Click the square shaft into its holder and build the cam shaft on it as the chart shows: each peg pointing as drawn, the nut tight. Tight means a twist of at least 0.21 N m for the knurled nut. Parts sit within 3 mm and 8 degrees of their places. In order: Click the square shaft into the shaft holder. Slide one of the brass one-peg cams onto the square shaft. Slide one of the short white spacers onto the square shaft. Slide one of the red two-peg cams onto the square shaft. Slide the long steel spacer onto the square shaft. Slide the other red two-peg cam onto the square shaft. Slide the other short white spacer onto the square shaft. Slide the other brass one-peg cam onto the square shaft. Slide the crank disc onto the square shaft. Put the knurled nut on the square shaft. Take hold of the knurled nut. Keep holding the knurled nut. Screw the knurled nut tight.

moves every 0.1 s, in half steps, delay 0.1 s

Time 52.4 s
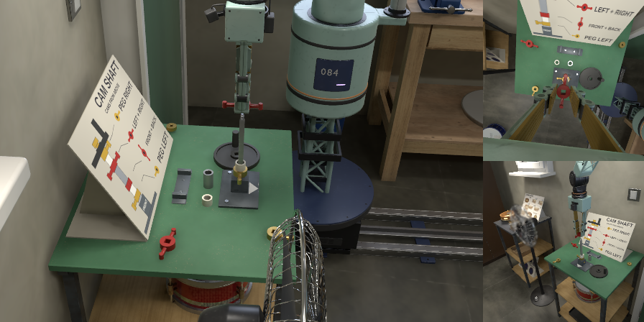C536 R507676554500600498504502600035e546518640

R499514504
hold
hold
hold
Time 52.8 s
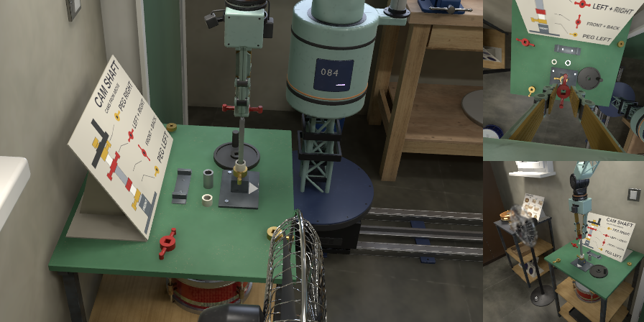C536 R507678555500600500504500600035e545519639

hold
R500500500
R500504500
R500510500
R500512500
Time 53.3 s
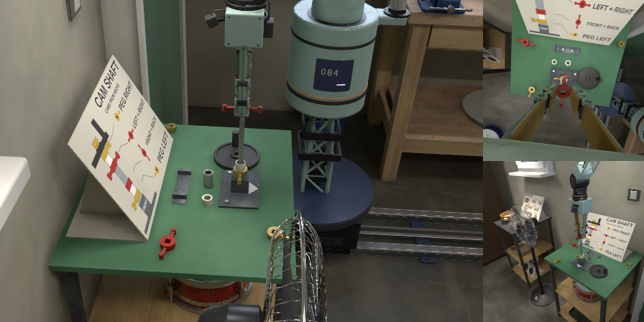C536 R507678555500600500504500600035e545520638

R501510501
R501508501
R500510500
R500510500
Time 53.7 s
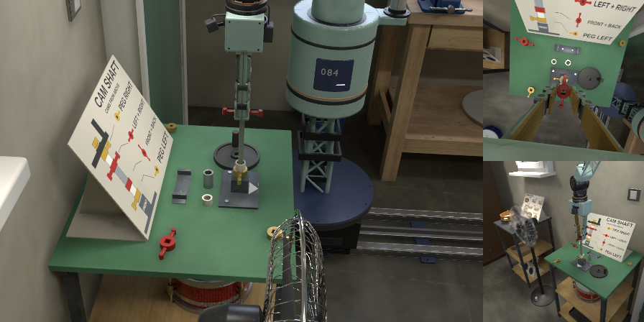C536 R507681555500600500504500600035e544521637

R500510500
R500510500
R500510500
R500510500
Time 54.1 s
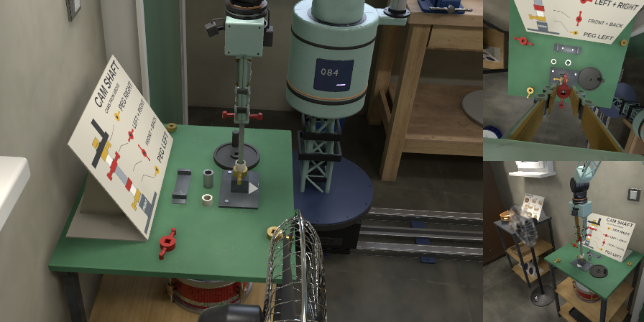C536 R507684555500600500504500600035e544522636

R500510500
R500510500
R500510500
hold
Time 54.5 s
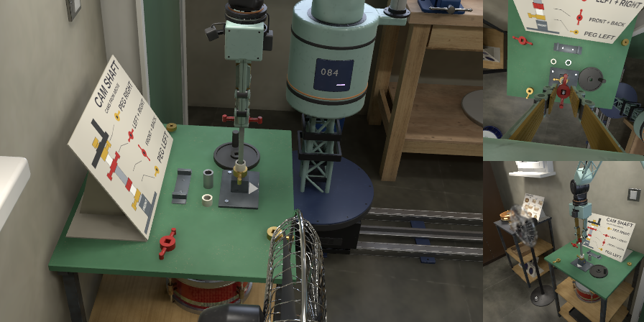C536 R507686555500600500504500600035e543523635

hold
hold
hold
R500518500
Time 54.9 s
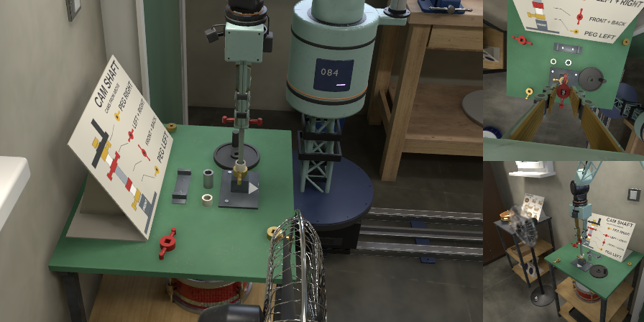C536 R507686555500600500504500600035e543523635

R500538500
R500558500
R500566500
R500572500
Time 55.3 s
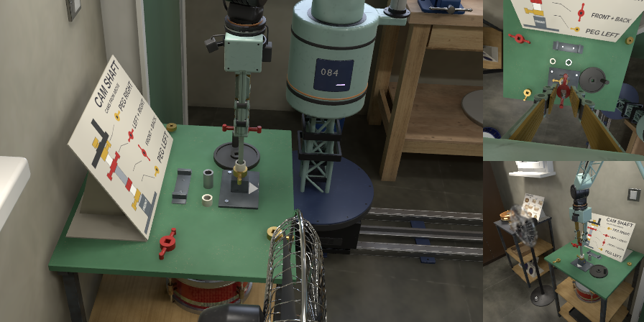C536 R507695555500600500504500600035e541528629

R500570500
R501560501
R500548500
R500534500
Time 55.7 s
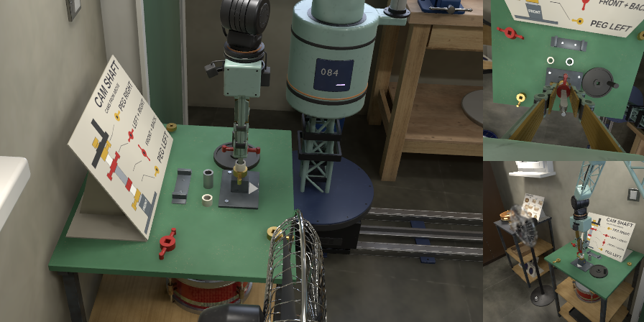C536 R507711554500600500504500600035e538535623

R500522500
R500514500
R500508500500500500517
hold
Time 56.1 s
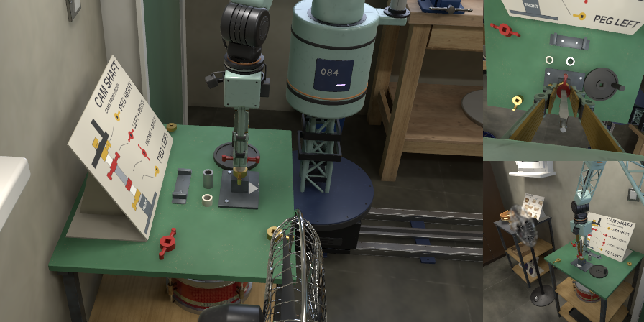C536 R507715554500600500504500600035e537537621

hold
hold
hold
hold
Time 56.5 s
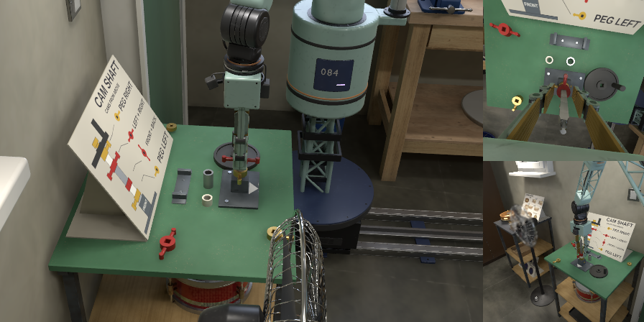C536 R507715554500600500504500600052e537537621

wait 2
R477492501
R446484503500500500492
R413478508501494499500
R392482511500484500500
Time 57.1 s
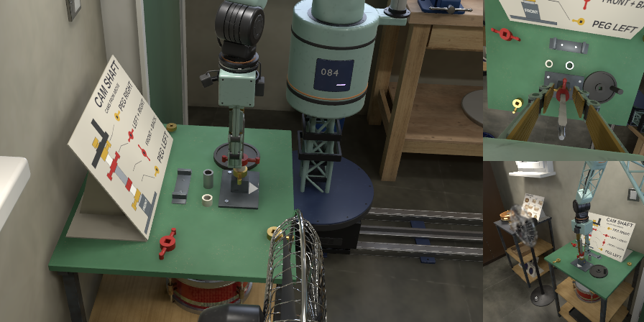C536 R497712555500600500502500600046e531537623

R384502520500468500500
R398524525499454501500
R458546514500460503500
R523554501500476503500
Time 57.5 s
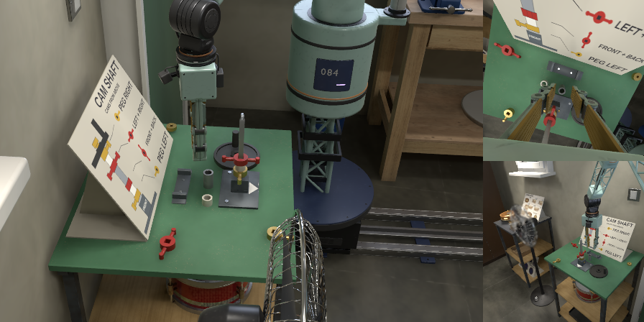C536 R477715559502600500478501598044e519543625

R548546491500488506500
R541532496
R527514497
R515506498
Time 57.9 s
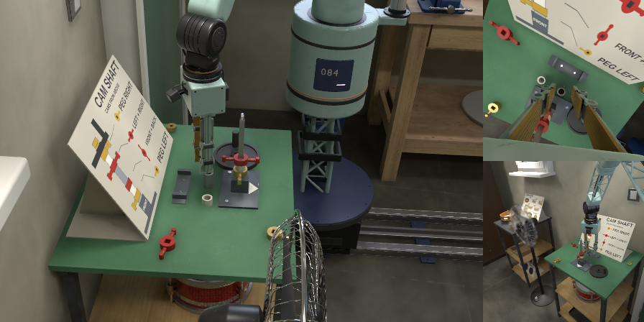C536 R485723558500600500470500595044e523545620

R507504498
R503502500
hold
hold
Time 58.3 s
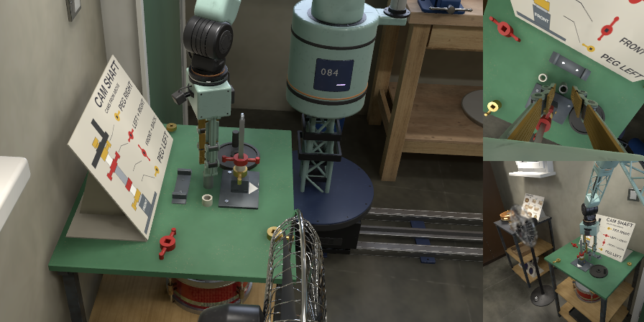C536 R487724558500600500470500596044e523545620

R500522500
R500542500
R500544500
R501530501
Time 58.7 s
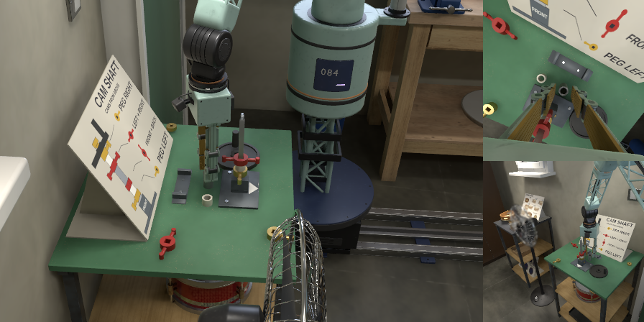C536 R487731558500600501470499596044e521550617

R500516500
R500510500
hold
hold
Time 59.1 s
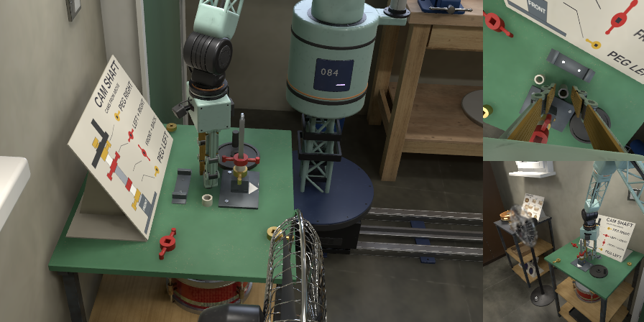C536 R487733558500600500470500596044e521551616

hold
R500500500500500500460
R500500500500500500460
R500500500500500500460
R500500500500500500469
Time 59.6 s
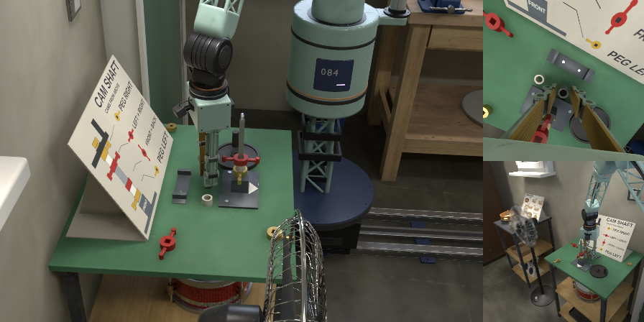C536 R487733558500600500470500596025e521551616

hold
hold
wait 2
R500474500
R503446500
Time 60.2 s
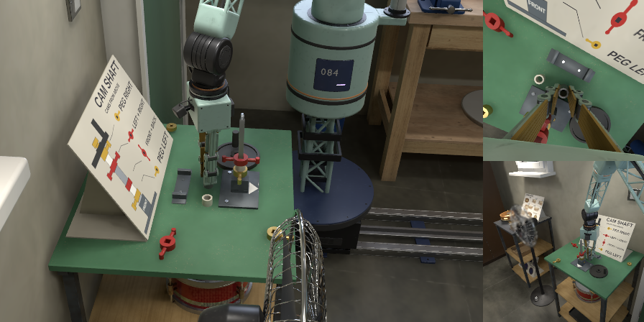C536 R487731558500600500470500596025e521550617

R510414498
R517398496
R522384496
R525378496
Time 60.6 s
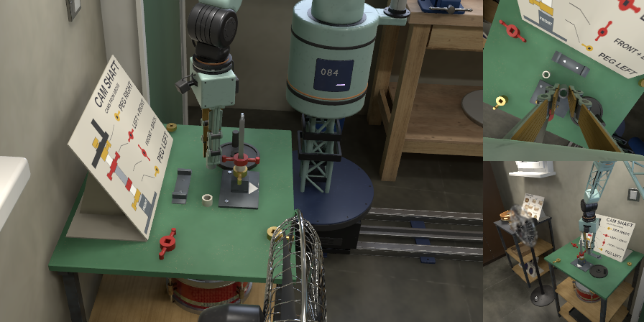C536 R491707557499600499470501596025e529536626

R529376494
R532374494501502499500
R534376492
R535386494
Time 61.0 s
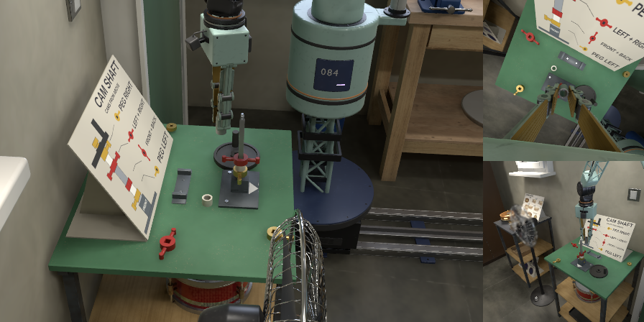C536 R497683556498600499471501596025e539522638

R542410492
R546440490503500497500
R539482492
R528512495
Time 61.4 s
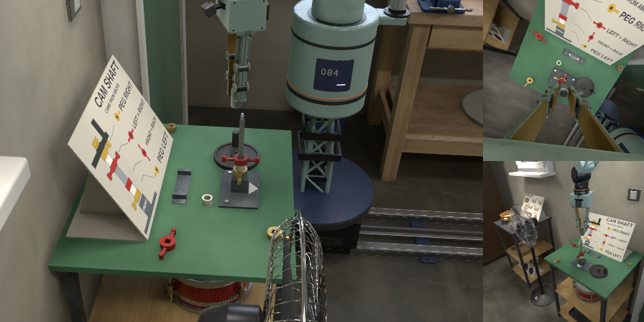C536 R506669555499600500472500596025e547516642

R514524496
R504516498
hold
hold
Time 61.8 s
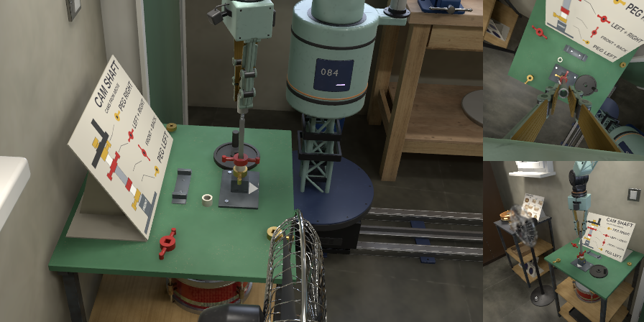C536 R507673554500600500471500596025e546518641

hold
R500502500
R500508500
R500510500
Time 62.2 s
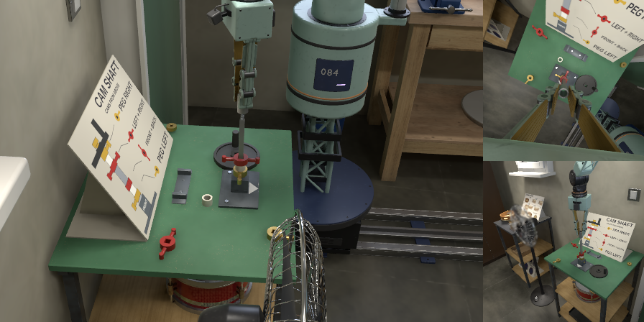C536 R507674554500600500471500596025e546518640

R500510500
R500510500
R500512500
R501512501
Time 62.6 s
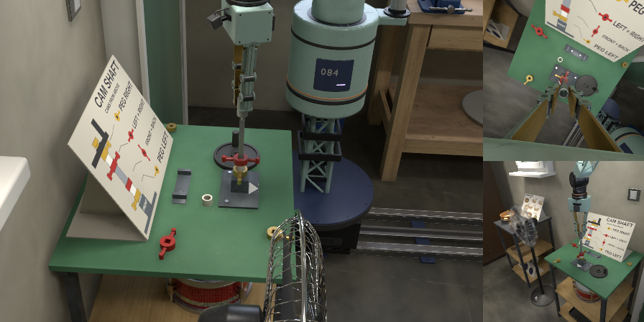C536 R507677554500600500471500596025e546519639

R500510503
R500510500
R500510500
R500512500
